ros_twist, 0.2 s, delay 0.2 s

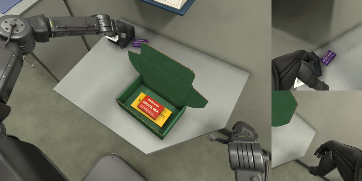R 534 -297 121, 6 0 -100, 100 -3 6, 35, tips 12 16 105, 17 63 105, 3 63 105, -10 64 102, -23 65 91. L 667 311 105, 3 -8 -100, -95 -31 -1, 74, tips 13 4 104, 18 -82 106, 3 -82 105, -11 -83 102, -24 -83 89. Base. Camera 249 -160 751, 31 34 -89, 62 -78 -8

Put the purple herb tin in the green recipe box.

right_twist: {linear: {x: 0.007, y: -0.001, z: -0.004}, angular: {x: 0.00, y: 0.01, z: 0.00}}
right_gripper: {position: 0.035}
right_thumb: {thumb_x: 0.000, thumb_y: 0.000, thumb_z: 0.000}
right_index: {index_x: 0.000, index_y: 0.000, index_z: 0.000}
right_middle: {middle_x: 0.000, middle_y: 0.000, middle_z: 0.000}
right_ring: {ring_x: 0.000, ring_y: 0.000, ring_z: 0.000}
right_little: {little_x: 0.000, little_y: 0.000, little_z: 0.000}
left_twist: {linear: {x: 0.008, y: -0.001, z: -0.004}, angular: {x: 0.00, y: 0.00, z: 0.00}}
left_gripper: {position: 0.074}
left_thumb: {thumb_x: 0.000, thumb_y: 0.000, thumb_z: 0.000}
left_index: {index_x: 0.000, index_y: 0.000, index_z: 0.000}
left_middle: {middle_x: 0.000, middle_y: 0.000, middle_z: 0.000}
left_ring: {ring_x: 0.000, ring_y: 0.000, ring_z: 0.000}
left_little: {little_x: 0.000, little_y: 0.000, little_z: 0.000}
cmd_vel: {linear: {x: 0.114, y: -0.005}, angular: {z: -0.06}}
